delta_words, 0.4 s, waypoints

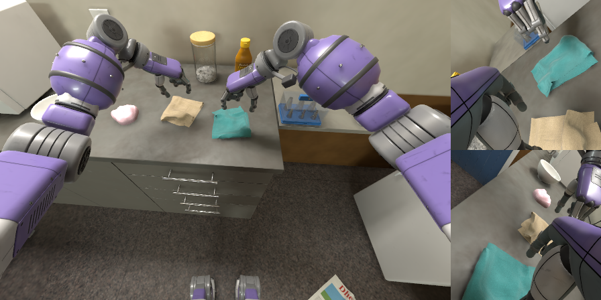R 40 347 414, 0 99 11, -99 -1 11, 48, tips 15 4 125, 15 90 125, 6 44 74, -10 40 66. L -163 346 489, 4 98 22, -98 8 -19, 36, tips 14 -12 124, 15 -82 125, 6 -44 74, -10 -40 66. Base. Head 0 54. Camera 1349, 0 81 58, 100 0 0

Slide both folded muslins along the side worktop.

R left 4 up 1 near 4 tipaway 2 ccw 5 tipright 1 open 1t500500500i500500500m500500500r500500499 L left 6 up 1 near 1 tipaway 2 cw 5 tipleft 2 open 1t500500500i500500500m500500500r500500499 B500500500 E500500
